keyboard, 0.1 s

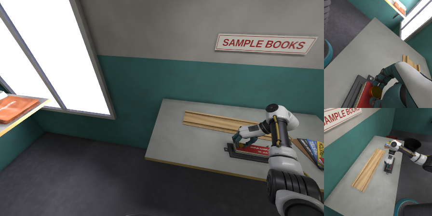R 423 595 400, 1 100 0, -96 1 26, 20, tips 15 30 124, 24 65 125, 6 65 125, -10 40 62, -21 39 56. Base. Camera 662, 0 64 76, 100 0 0

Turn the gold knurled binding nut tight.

> s1 e9 x15 middle 0 -1 0 ring 0 0 -2
